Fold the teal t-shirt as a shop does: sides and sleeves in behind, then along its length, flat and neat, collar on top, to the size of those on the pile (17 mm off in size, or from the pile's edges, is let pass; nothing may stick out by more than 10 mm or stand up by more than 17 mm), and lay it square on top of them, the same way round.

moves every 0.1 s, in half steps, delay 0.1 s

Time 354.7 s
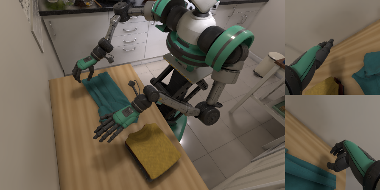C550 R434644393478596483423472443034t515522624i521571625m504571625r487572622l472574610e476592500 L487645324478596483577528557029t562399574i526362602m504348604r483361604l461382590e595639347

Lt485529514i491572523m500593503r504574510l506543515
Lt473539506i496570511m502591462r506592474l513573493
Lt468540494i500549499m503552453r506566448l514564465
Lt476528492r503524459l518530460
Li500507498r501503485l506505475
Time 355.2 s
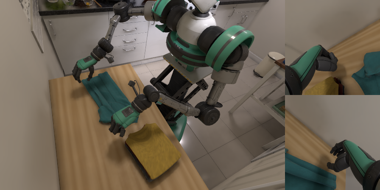C550 R434644393478596483423472443034t515522624i521571625m504571625r487572622l472574610e476592500 L487645324478596483577528557000t531446584i517447626m506456581r490460576l477460576e595639347

Lt494505499m500500495r500500494l501500492
R503500497500498500500t501501500r500498500l500498500 L500500500500502500500t498502499i500502500l500499496
R510500482502492498500t501506499i500497500m500499500 L503498497500512500500t499501499i500502500l500500498
R518500467505486495500t500502500i500498500m500498500 L504496493500522500500
R521500460505484495500t500507499i500497500 L504496493500528500500
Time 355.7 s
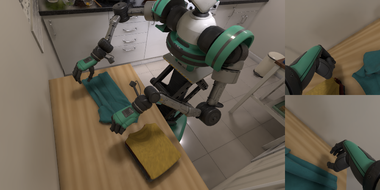C550 R436644390479596484425474440030t515525624i521570625m504571625r487570622l472573610e476593499 L487644323477596484581528552000t521456581i517452625m506456575r490460566l478461560e596638346

R521500460503484495500t500499500i499500500 L504498493500528500500
R522500464503484495500i500501500 L503498495500528500500
R522502464505484495500i500501500 L503496495500526502500
R520502464505484497500 L503496495500526502500
R520502464503486497500 L503500495502526500500
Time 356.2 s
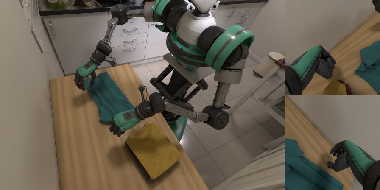C550 R442645380486598486433480428030t515525624i521569625m504569625r488570622l472572610e474593491 L488644322474596490591528531000t521455580i517452624m506456575r490460566l478461559e602635339

R520504466503486497500 L501500494502526500500
R520504466505486497500e492494470 L501498496500526500500
R518504467505486497500 L501496496500526502500
R520504467503486497500 L501500496500526502500
R519506469503486497500 L500500498502526500500
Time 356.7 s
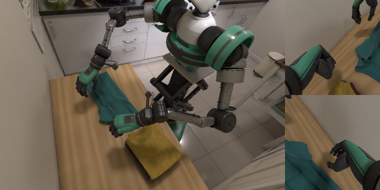C550 R447646371491599488443485419030t515524624i521569625m504569625r488570622l472572610e472593483 L488644321471596497595529508000t521455580i517452624m506456575r490460566l478461559e605630333

R519504469505488497500 L500498498502526500500
R519506471505488497500 L500498498500526502500
R519508471503488497500 L502500498500526502500
R519508471502488498500 L500500500500524500500
R517508471504488499500 L500500500500524500500
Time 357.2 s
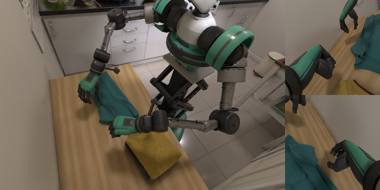C550 R452648363496599491452490413030t515524624i521569625m504569625r488570622l472572610e471593475 L489644320471596504594529485000t521455580i517452624m506456575r490460566l478461559e605626329

R516508473504488499500 L500500500502524500500
R516510473503490497500 L500504500502524500500
R518512473502490498500 L498502502502524502500
R518512473502490498500 L497504503502524502500
R518512475504488499500 L497504503500524502500
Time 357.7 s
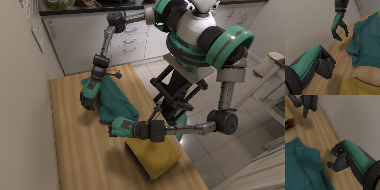C550 R457651355498600494462494408030t515524624i521569625m504569625r488570622l472572610e472595467 L488644321471595512588531465000t521455580i517452624m506456575r490460566l478461559e601624327

R516514475504490499500e505498470 L498504502500524502500
R516514475502490498500e505498470 L498504502502524502500
R515514477502490498500 L497504503502522500500
R515516479504490499500 L497506503502522500500
R517518479504492499500 L495506505502522502500
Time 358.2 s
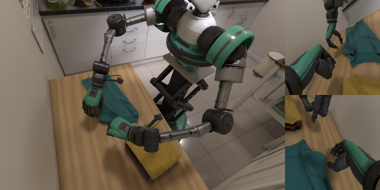C550 R461655349500600498471498404030t515524624i521569625m504569625r488570622l472572610e473595459 L488646322473595518578532447000t521455580i517452624m506456575r490460566l478461559e595623327

R517518479502492500500 L495506505502522502500
R515516481502492500500 L497504505502520502500
R507510489 L497502503500512500500
L500500500500504500500
hold
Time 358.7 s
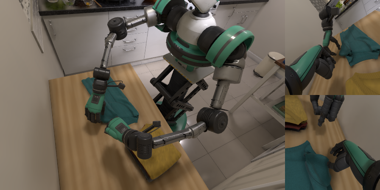C550 R464659344500600500477500403030t515524624i521569625m504569625r488570622l472572610e475597452 L486647323475594523568534435000t521455580i517452624m506456575r490460566l478461559e588621327

R502498500
hold
R500504500
R500508500
R500512498502500498500
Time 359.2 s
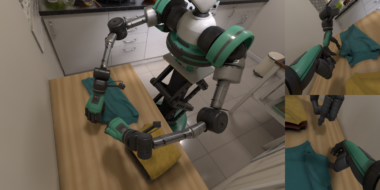C550 R464660344500600500477500403030t515524624i521569625m504569625r488570622l472572610e475597452 L487647323475594524568534436000t521455580i517452624m506456575r490460566l478461559e588621327

R500512498
R503514497
R502516498502500500500
R500514498
R498512498502500500500
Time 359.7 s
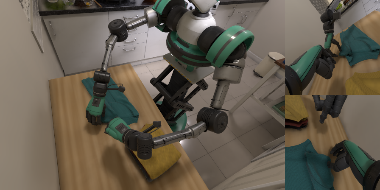C550 R464664344500600502477502403030t515524624i521569625m504569625r488570622l472572610e476598450 L487647323475594524568534436000t521455580i517452624m506456575r490460566l478461559e588621327

R500510498
R502510498502500498500
hold
R500500500500500500500
hold
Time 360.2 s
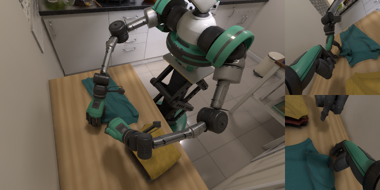C550 R465666344501600504477504403030t515524624i521569625m504569625r488570622l472572610e477599449 L487647323475594524568534436000t521455580i517452624m506456575r490460566l478461559e588621327

hold
R500500500
R500502500
R500504500
R500504500
R502504500
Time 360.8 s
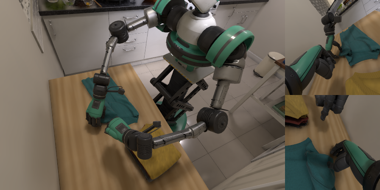C550 R464666343501600503477503403030t515524624i521569625m504569625r488570622l472572610e478600449 L487647323475594524568534436000t521455580i517452624m506456575r490460566l478461559e588621327

R502504502
R500504502
R500504500
R500504500
R500504500
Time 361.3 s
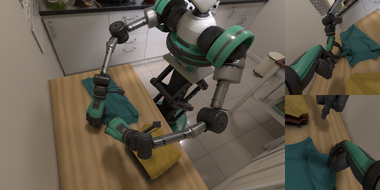C550 R465668344501600503477503403030t515524624i521569625m504569625r488570622l472572610e478600449 L487647323475594524568534436000t521455580i517452624m506456575r490460566l478461559e588621327

R500504500
hold
Rt500500501
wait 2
Rt500501500r500497500l500497500
R502504502i500498500m500499500r500498500l500498500
R501504504t500503500i500497500m500497500r500498500l500497500
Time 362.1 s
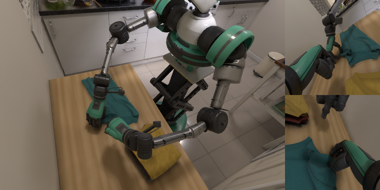C550 R464668344501600503477503403029t515525625i521569625m504569625r488568622l472571610e478600448 L487647323475594523568534436000t521455580i517452624m506456575r490460566l478461559e588621327

Rt500505499i500498500m500499500r500496500l500495500
R501504504t501512497i500495499m500497499r500495500
R501504504t500503500i500499500m500499500r500497500
R501502504t501508498i500495499m500497499r500497500l500497500
R499502504t502518494i500490497m500495498
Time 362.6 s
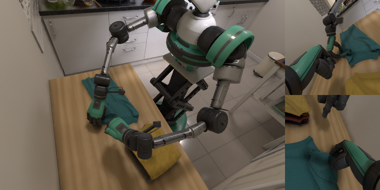C550 R465668344501600503477503403018t515533623i521565625m504566625r488563622l472566610e478601449 L487647323475594523568534436000t521455580i517452624m506456575r490460566l478461559e588621327

R499502504t503528487i499484494m500491497r500497500l500497500
R502502502t503523490
R502500502i499488496m500494499r500498500l500498500
R503502507i500487496r500498500l500498500
R502504509t503518491i500485495m501494498r500497500l500497500
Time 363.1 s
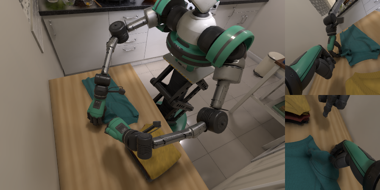C550 R465669345501600503477503403000t516545620i520560624m504560624r488560622l472562610e477601450 L487647323475594524568534436000t521455580i517452624m506456575r490460566l478461559e588621327

Rt503519491m501493498r500497500
Rt503519490i499484494l501498500
Rt502520490m500492497r500498500l501498500
Ri499483494m500492497
hold
Rt503521489r500499500l500499500
R500504502i499482493m500492497r500499500
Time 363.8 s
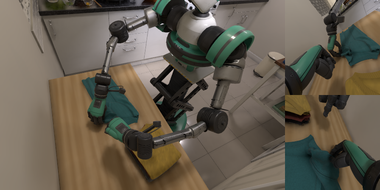C550 R465668346501600503477503403000t516545621i521559625m504559624r488556622l473558610e477601451 L487647323475594523568534436000t521455580i517452624m506456575r490460566l478461559e588621327

R500498502500500500500l500499500
R500490502r500499500
R498484500498500502500t502522489m501492497r500499500l500499500
R497480497
R497480497i499482493r500499500
R495480497498500500500t502523488m501491496r500499500l500499500
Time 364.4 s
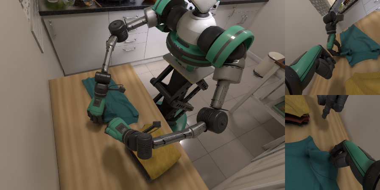C550 R465666346500600502477502403000t517545621i521559625m504558625r488554622l473556610e476600452 L487647323475594524568534436000t521455580i517452624m506456575r490460566l478461559e588621327

R493482494i498481492
R491482494498500502500t502523488r500499500
R490480492496498501500
R488480491
R486482491498500502500
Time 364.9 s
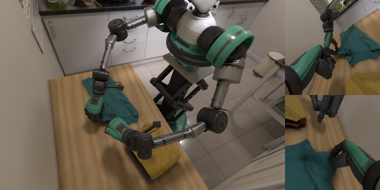C550 R462661344500600499477499403000t516545621i520559625m504558625r488553622l473555610e476598452 L487647323475594524568534436000t521455580i517452624m506456575r490460566l478461559e588621327

R486482489
R486482489498500500500
R486484489498500500500
R486488491498502502500
R486488491498500502500
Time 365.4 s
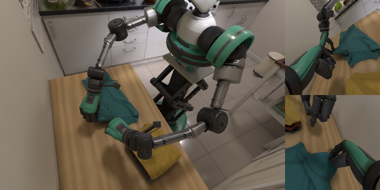C550 R459656341500600498477498403000t516545621i520559625m504558625r488552622l473555610e476597450 L487647323475594523568534436000t521455580i517452624m506456575r490460566l478461559e588621327

R486488489498500502500
R488490489
R488492491498500500500
R488492491496500499500
R488492489
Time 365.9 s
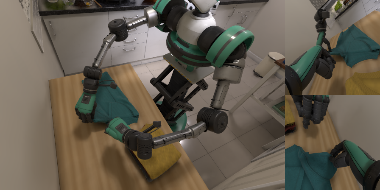C550 R455654339499600496477496403000t516545621i520559625m504558625r488552622l473555610e477596447 L487647323475594524568534436000t521455580i517452624m506456575r490460566l478461559e588621327

R490494490498500502500
R488494489
R490496492
R495496495
hold
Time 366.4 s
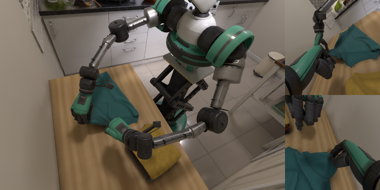C550 R452652336499600494477494403000t516545621i520559625m504558625r488552622l473555610e478596444 L487647323475594523568534436000t521455580i517452624m506456575r490460566l478461559e588621327

hold
hold
hold
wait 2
R493502496498500500500 L496502507
R485504493496500501500 L493506513
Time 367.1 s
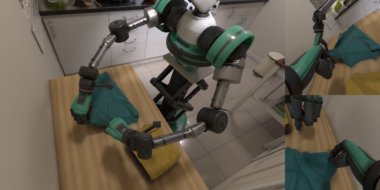C550 R452652336498600494477494403000t516545621i520559625m504558625r488552622l473555610e478596444 L487647323475594524568534436000t521455580i517452624m506456575r490460566l478461559e588621327

R483504492496500501500 L490510516
R485504493 L490510516
R487506493498502502500 L493510515502500500500
R487506493496502501500 L493510511
R487504493 L493510511
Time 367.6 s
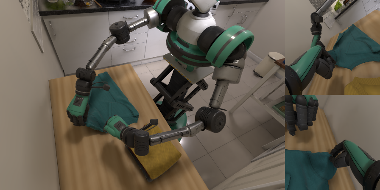C550 R448654334498600491477491403000t516545621i520559625m504558625r488552622l473555610e480597441 L484649327475594524568535436000t521455580i517452624m506456575r490460566l478461559e587623329

R487504493498500502500 L495510511
R489506493498500502500 L496512509502500502500
R491506496 L496512507
R493506496498500502500 L494514507
R491504496496500501500 L496514507
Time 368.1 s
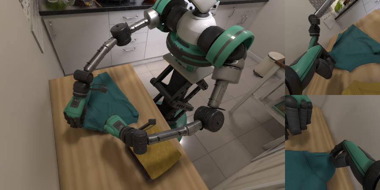C550 R445655332497599489477489403000t516545621i520559625m504558625r488552622l473555610e482598438 L483653329474593525568536436000t521455580i517452624m506456575r490460566l478461559e586624330

R491506496 L496516507
R493506496 L496516507
R495506497 L496516507
R493504496498500502500 L498516508502500502500
R493506496 L499518506
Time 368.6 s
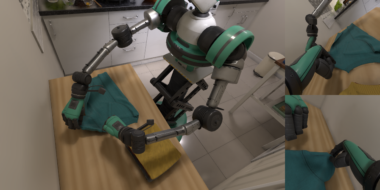C550 R443657331497599487477487404000t516545621i520559625m504558625r488552622l473555610e483598436 L482657331474593525568536436000t521455580i517452624m506456575r490460566l478461559e586625332

R497506497 L497518503
R498504500 L498512502
hold
hold
L502498500
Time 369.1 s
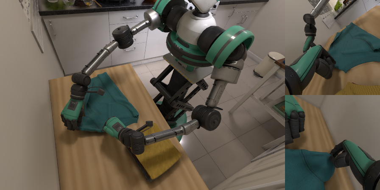C550 R442658330497599486477486404000t516545621i520559625m504558625r488552622l473555610e484599434 L481661332473593526568537436000t521455580i517452624m506456575r490460566l478461559e585627333

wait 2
L500504500
L500510498
L502516498
L502518500
L502518500
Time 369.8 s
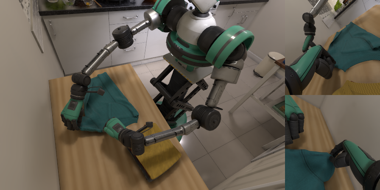C550 R442658330497599486477486404000t516545621i520559625m504558625r488552622l473555610e484599434 L482663332473593526568537436000t521455580i517452624m506456575r490460566l478461559e585627334

L500518500
L500516498
L502514498
hold
hold
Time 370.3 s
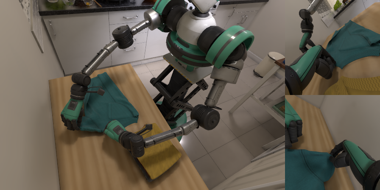C550 R441658330497599486477486404000t516545621i520559625m504558625r488552622l473555610e484599434 L482667332473593526567537436000t521455580i517452624m506456575r490460566l478461559e585628335

hold
hold
L500500500
hold
L500502500
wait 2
L500500500
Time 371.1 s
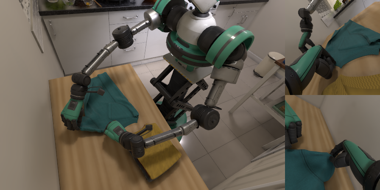C550 R442658330497599486477486404000t516545621i520559625m504558625r488552622l473555610e484599434 L482668332473593526568537436000t521455580i517452624m506456575r490460566l478461559e585628335

L500502500
hold
L500502500
hold
hold
hold
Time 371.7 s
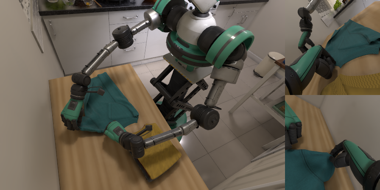C550 R442658330497599486477486404000t516545621i520559625m504558625r488552622l473555610e484599434 L482669332473593526568537436000t521455580i517452624m506456575r490460566l478461559e585628335

hold
L500500502
L500502500
L500502500
L500502500
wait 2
L500502500
hold
L500502500
R502494500
R503484503500500498500
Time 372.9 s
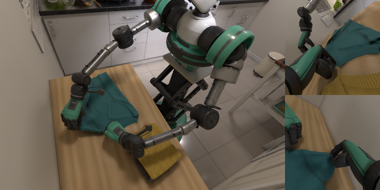C550 R442658330497599486477486404000t516545621i520559625m504558625r488552622l473555610e484599434 L482669332473593526567537436000t521455580i517452624m506456575r490460566l478461559e584628335

R505478505502500498500
R509476506504500499500e485482511 Li500499500
R509476506
R509476506502500498500
R510476508
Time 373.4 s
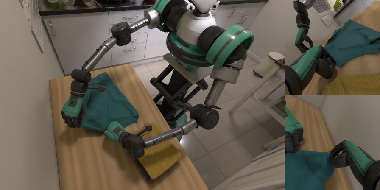C550 R443653332497599488477488403000t516545621i520559625m504558625r488552622l473555610e481596438 L482669332473593526567537436000t521455580i517452624m506456575r490460566l478461559e584628335

R512476509 L500504500i500501500
R514478511 Li500502499
R515478514 L500502500i501503499
R517476516 Li501506498
R521476515 Li501508497
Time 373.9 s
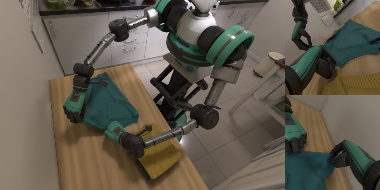C550 R446647334498599489476489403000t516545621i520559625m504558625r488552622l473555610e478594444 L482669332473593526567537436000t521455580i517452624m506456575r490460566l478461559e584628335

R523476517498498500500 Li501507497
R524478520496498501500 Li501504498
R524478522496500501500
R526480522496500501500
R528480523494500501500e487492538
